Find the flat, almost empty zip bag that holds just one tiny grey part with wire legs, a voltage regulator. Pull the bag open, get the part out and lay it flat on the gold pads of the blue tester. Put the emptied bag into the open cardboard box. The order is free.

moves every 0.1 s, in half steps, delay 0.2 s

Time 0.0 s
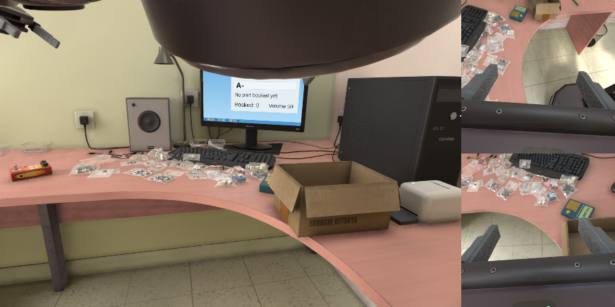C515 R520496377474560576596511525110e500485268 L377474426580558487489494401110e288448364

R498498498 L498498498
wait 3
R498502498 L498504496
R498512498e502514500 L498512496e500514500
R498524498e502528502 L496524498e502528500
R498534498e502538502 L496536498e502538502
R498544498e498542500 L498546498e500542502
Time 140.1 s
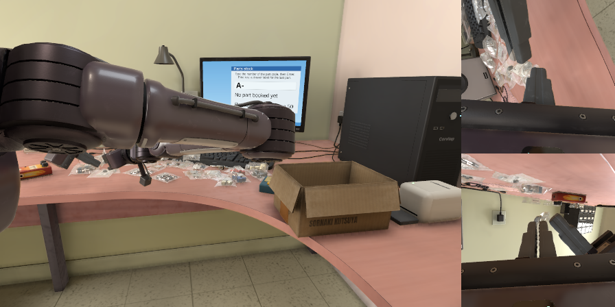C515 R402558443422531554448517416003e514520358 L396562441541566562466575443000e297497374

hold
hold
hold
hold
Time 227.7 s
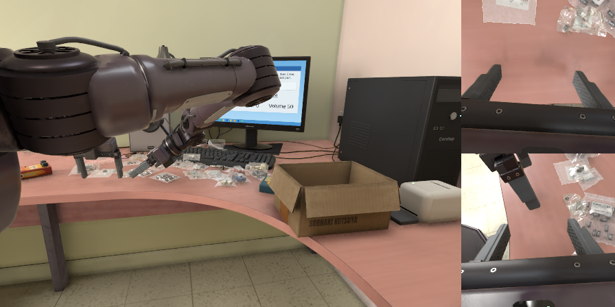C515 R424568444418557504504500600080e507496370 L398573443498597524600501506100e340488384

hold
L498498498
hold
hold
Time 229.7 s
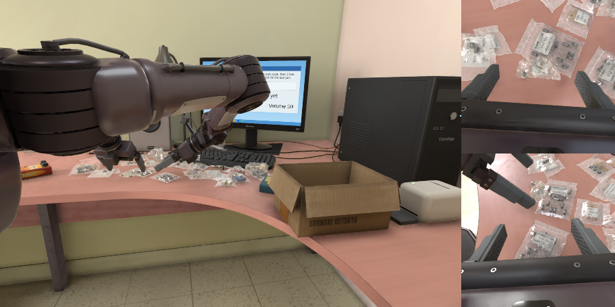C515 R439568459416553507508500600090e503499375 L411572460505579561600500492106e345490384

hold
hold
hold
hold
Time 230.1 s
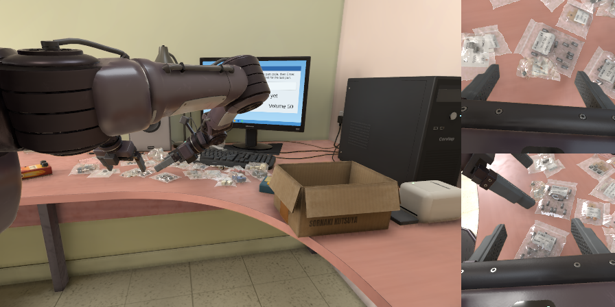C515 R440568459416553507508500600090e503499375 L411572460505579561600500492106e345490384

hold
hold
hold
hold
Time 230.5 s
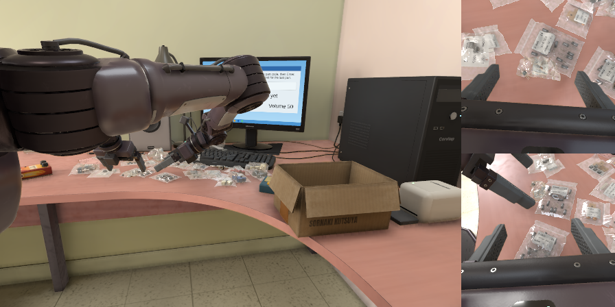C515 R440568459416553507508500600090e503499375 L411572460505579561600500492106e345490384

hold
hold
hold
hold
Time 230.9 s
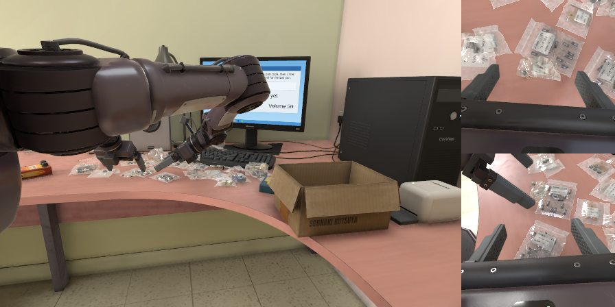C515 R440568459416553507508500600090e503499375 L411572460505579561600500492106e345490384

hold
hold
hold
hold
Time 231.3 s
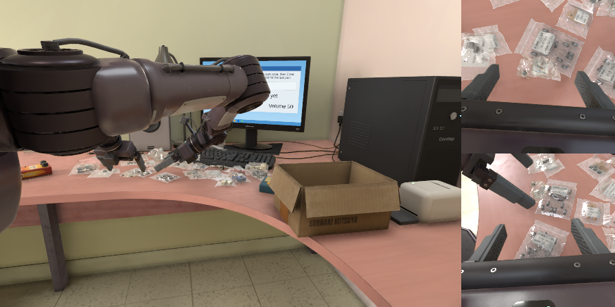C515 R440568459416553507508500600090e503499375 L411572460505579561600500492106e345490384

hold
hold
hold
R498498496500500500460 L496496502504514498460
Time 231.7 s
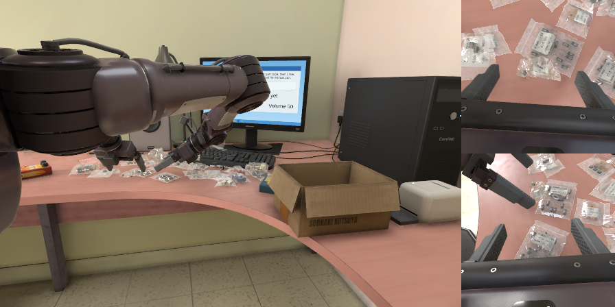C515 R440568459416553507508500600090e503499375 L411572460505579561600500492106e345490384

R498498496500500500460 L494494503506530497460
R496496498500500500460 L490494503506534497460
R496496498500500500460 L490494503509534495460
R500498498500500500467 L494494501509534495460
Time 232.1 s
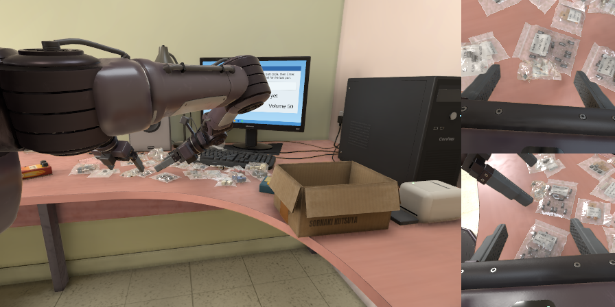C515 R439568459415553507508500600066e503499375 L410571461519576562596499471082e337488384

R498500496500502500500 L494494499508534497460
R487500489500516498500 L494492499509534495462
R474498481500530498500 L492494501507534495500e464498494
R468494476500534498500 L492494501509534495500
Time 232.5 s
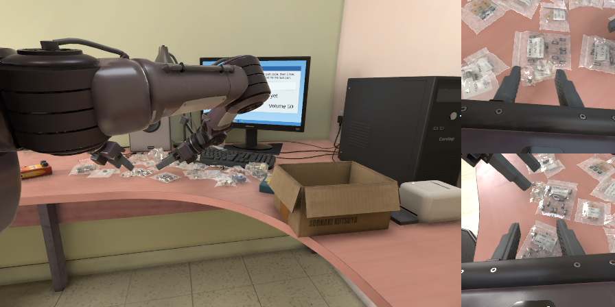C515 R438568458416553511513501599040e505499372 L409570461536572560587499450033e326487383

R470494477500534498500 L494496501509534495500
R470496477500534498500 L492500501504534496500
R470498477498536498500 L492500501502534496500
R470500481498536498500 L494500499503534494500
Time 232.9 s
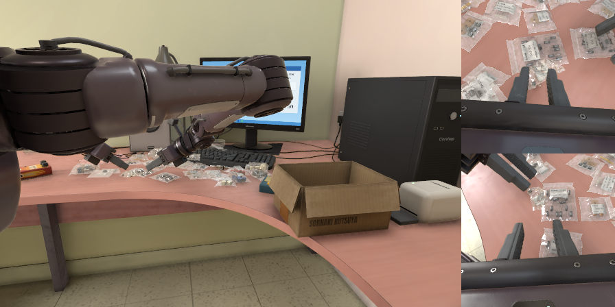C515 R431568453424555535542500591040e513501362 L407570462555567550568500427024e319488382

R470502483500534498500 L494502499503534494500
R467504488500534498500 L494504501501534494500e495536506
R467508492500536498500 L496502502501536494500
R464512496500536498500 L494504501500534496500
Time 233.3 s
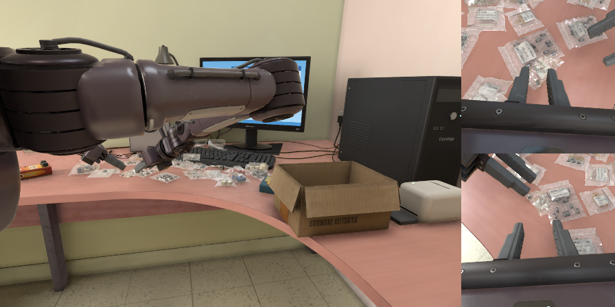C515 R425568450435556552563500578040e515502359 L406570462567564537549499413024e316492382

R464512496500536500500 L494504499502534496500
R464512496498536500500 L494504499503534494500
R466510496500532498500e465496546 L492504499501534494500
R478506496500520498500e474496531 L492504499501534494500
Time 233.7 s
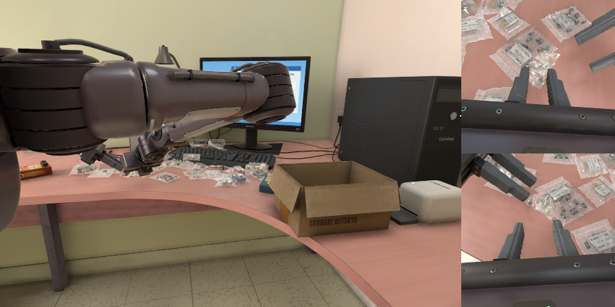C515 R417571449452557567582501558040e511503365 L405572463577561518524499403024e319498384

L492504499503534494500
L494504499502536496500
L492502499500532496500
L494500495500518496500
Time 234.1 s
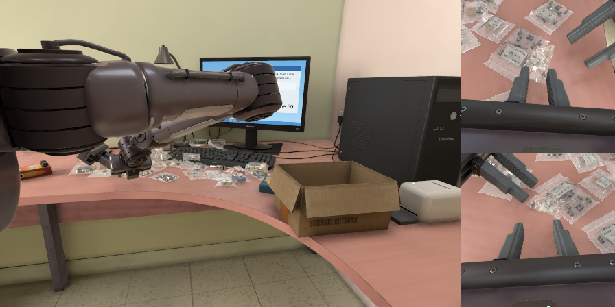C515 R415572449459558571587500550040e508503369 L404573464581558495494499400024e329508386

L497498494500506498500
hold
hold
hold
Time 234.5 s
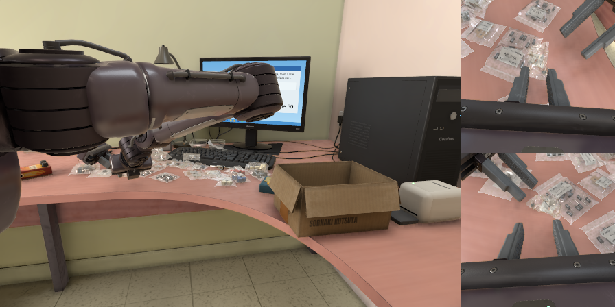C515 R415572449459558571586500550040e508503369 L403573463581557490488499401024e334513386

hold
hold
R500498498 L499496494
hold
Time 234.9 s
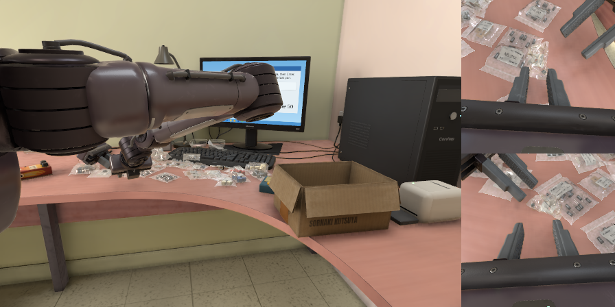C515 R415572449459558571586500550040e508503369 L403573464581557490488499401024e334513386

hold
hold
hold
hold
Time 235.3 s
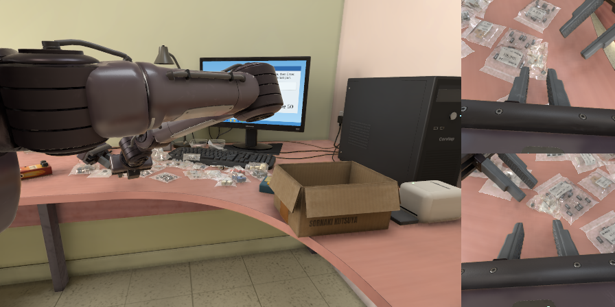C515 R415572449459558571586500550040e508503369 L403573463581557490488499401024e334512386

hold
hold
hold
hold
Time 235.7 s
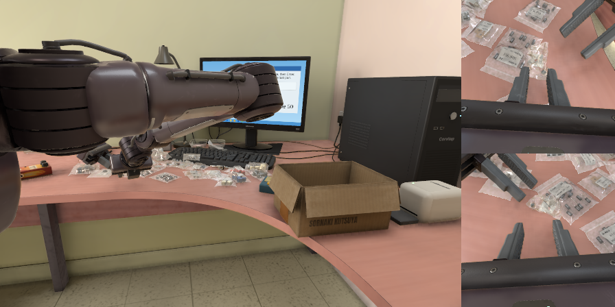C515 R415572449459558571586500550040e508503369 L403573463581557490488499401024e334512386

hold
hold
hold
hold
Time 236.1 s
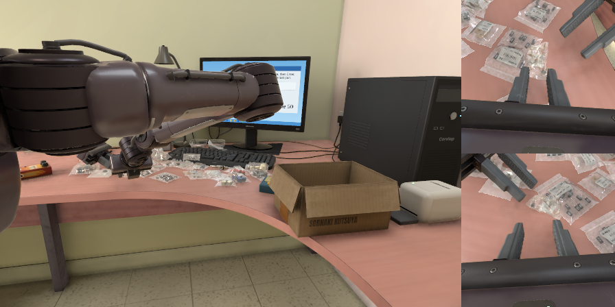C515 R415572449459558571586500550040e508503369 L403573463581557490488499401024e334512386

hold
hold
hold
hold
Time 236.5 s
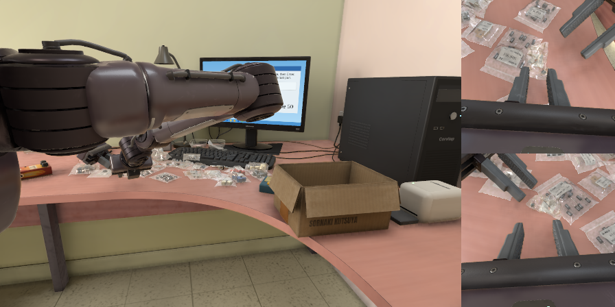C515 R415572449459558571586500550040e508503369 L403573463581557490488499401024e334512386

hold
hold
hold
L500498496500500500476
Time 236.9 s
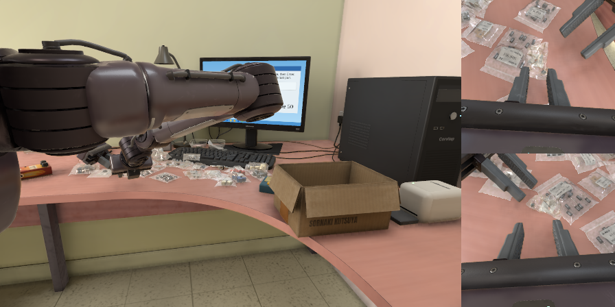C515 R415572449459558571586500550040e508503369 L403573463581557490488499401024e334512386

L504498496
L506498497
L506498497
L506498497
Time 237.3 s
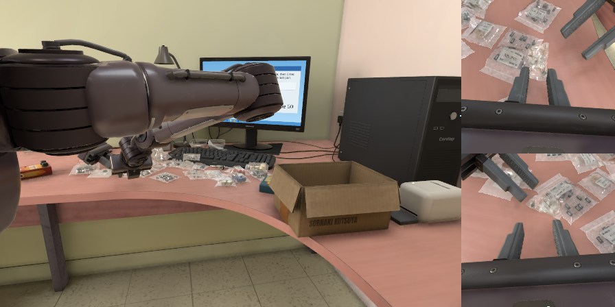C515 R415572449459558571586500550040e508503369 L405573464581557490488499401020e335513386

L504498496
L502502496
L501508494
L501510494
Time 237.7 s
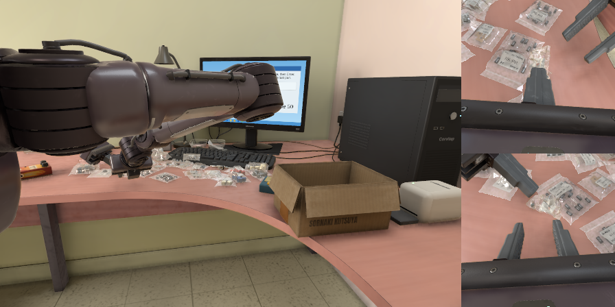C515 R415572449459558571586500550040e508503369 L406574464581557490489499401000e338515386

L498508496502500500500
L499506494
L497504494
L497504494
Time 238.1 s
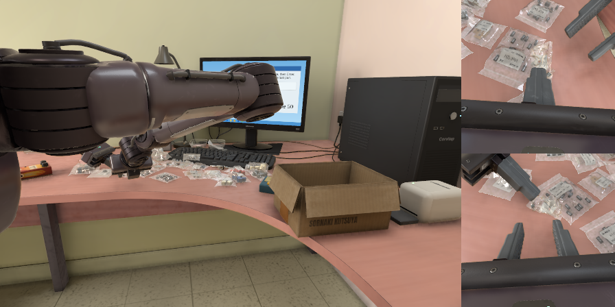C515 R415572449459558571586500550040e508503369 L406577464581557490488500401000e339517385

L499502494
L499500494
hold
hold
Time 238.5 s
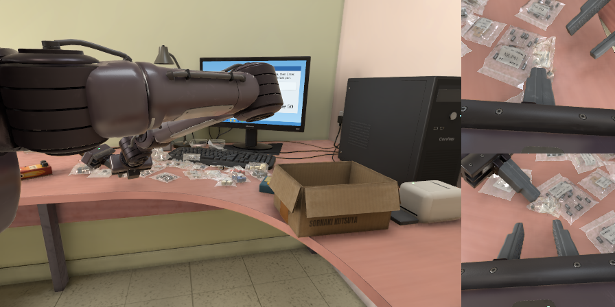C515 R415572449459558571586500550040e508503369 L406577464581557490488500401000e340518385

hold
hold
hold
hold
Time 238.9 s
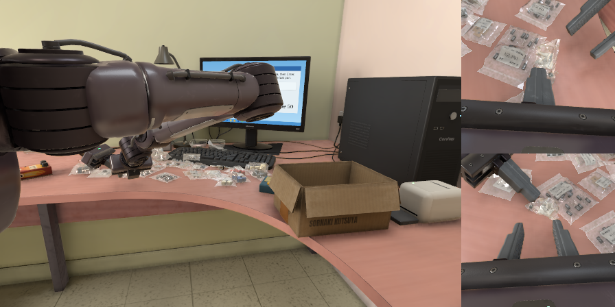C515 R415572449459558571586500550040e508503369 L406577464581557490488500401000e340518385

hold
hold
hold
hold
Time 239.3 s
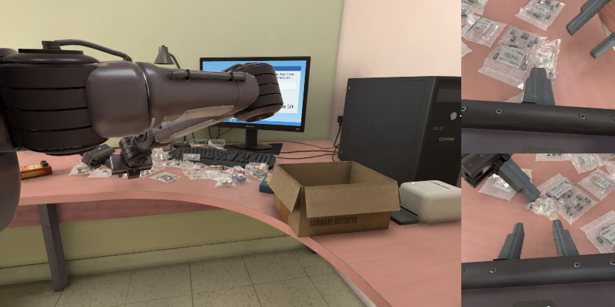C515 R415572449459558571586500550040e508503369 L406577464581557490488500401000e340518385

hold
hold
hold
hold
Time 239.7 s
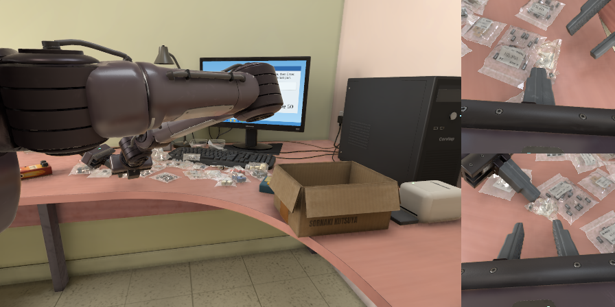C515 R415572449459558571586500550040e508503369 L406577464581557490488500401000e340518385

hold
hold
R492500485500510500476 L498500486
R483500470500520500500 L496500479
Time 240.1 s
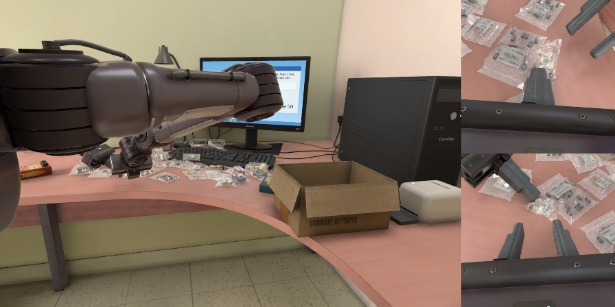C515 R415572449459558571586500550040e508503369 L406577464581557490488500401000e340518385

R479498468502522500500 L495500477
R481498474502522500500 L496500477
R486502482500518500500 L498500480
R489504495502512500500 L496500481
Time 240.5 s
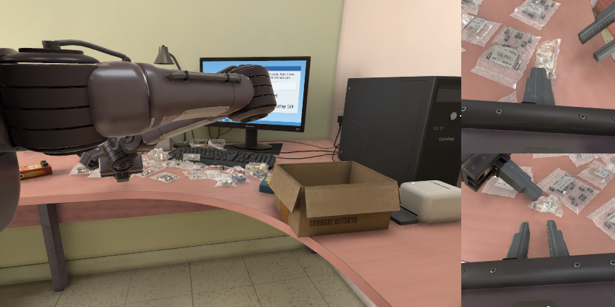C515 R411573443470557576593500536016e505504373 L406577461581557491488500401000e333513386

R490506501502510500500 L496500481
R490506503502510500500 L494500479
R489504505502510500500 L496500479
R491504505500510498500 L496500481
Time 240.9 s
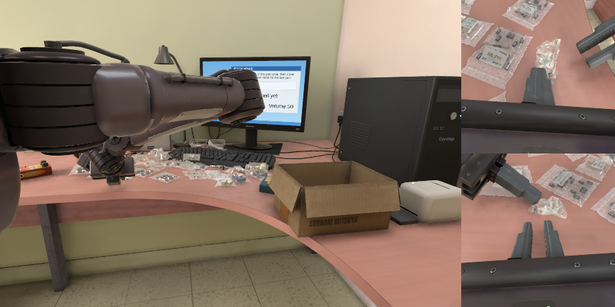C515 R409574443477556579596501528016e500506377 L406577457581557490488500401000e328509386

R494504501500506500500
hold
hold
L498500496
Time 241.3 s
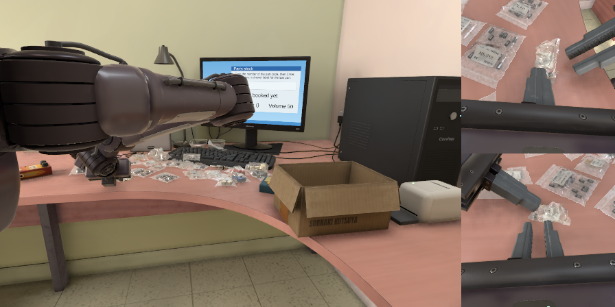C515 R408575443481556581597501523016e497507380 L405577455581557490488500401000e326507385

hold
hold
hold
hold
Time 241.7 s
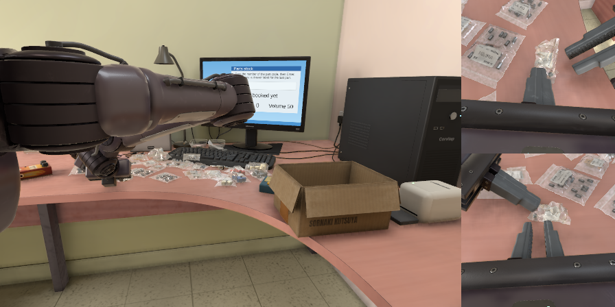C515 R408575443481556581597501523016e497507380 L405577455581557490488500401000e326507385

hold
hold
hold
hold
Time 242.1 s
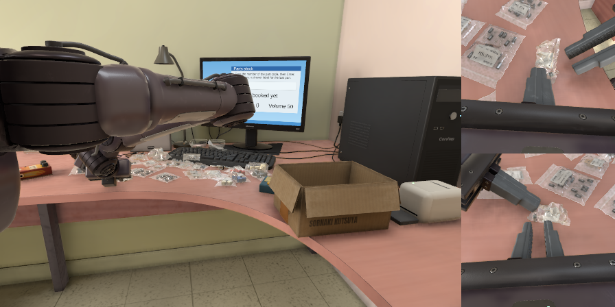C515 R408575443481556581597501523016e497507380 L405577455581557490488500401000e326507385

hold
hold
hold
hold
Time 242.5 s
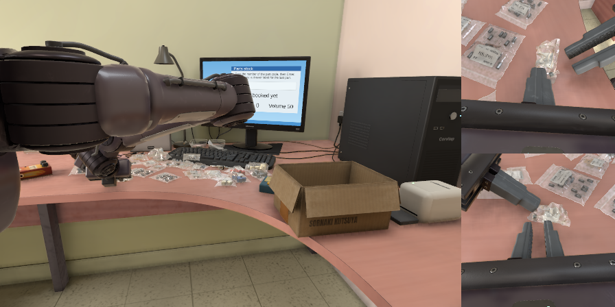C515 R408575443481556581597501523016e497507380 L405577455581557490488500401000e326507385

hold
hold
hold
hold
